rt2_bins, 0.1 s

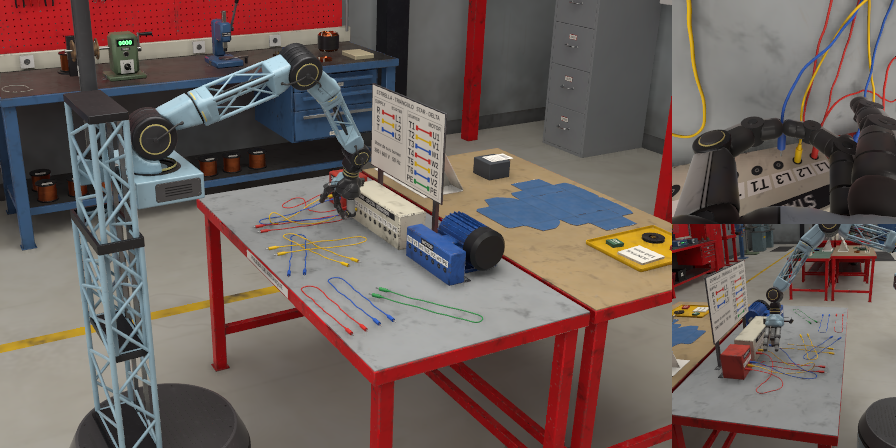R 802 172 61, -4 34 -94, 2 94 34, 0, tips 0 -13 158, 30 95 176, 0 7 161, -30 95 177. Camera -656 -2411 1222, 45 81 -38, 87 -49 0

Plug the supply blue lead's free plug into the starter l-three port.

0 133 128 126 128 128 129 254 128 128 128 128 128 128 128 128 128 128 128 128
